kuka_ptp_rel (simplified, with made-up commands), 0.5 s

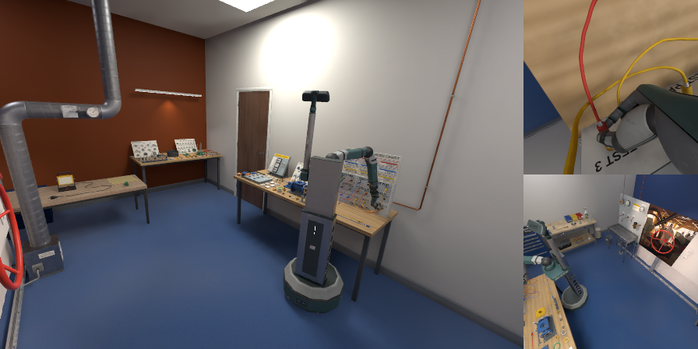R joints 44 72 91 -4 -140, 450 -428 869, 25 -78 -57, 11 61 -79, 2, tips 16 35 124, 16 59 125, 7 45 62. Torso joints 855. Base. Camera -1796 -439 1711, 82 50 -28, 53 -85 5

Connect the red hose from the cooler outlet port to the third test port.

PTP_REL {A1 -0.20, A2 0.24, A3 -1.33, A4 1.37, A5 0.36}
GRIP(0.0)
SET_thumb({thumb_x 0.4, thumb_y 0.2, thumb_z -1.0})
